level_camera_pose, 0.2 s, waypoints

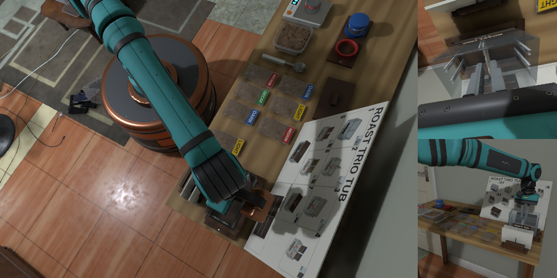R -79 752 127, 0 100 0, 49 0 87, 13. Camera 1640, -17 92 35, 98 18 0
R480688282500600500549500587013

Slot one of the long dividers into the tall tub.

R480676282500600500549500587016
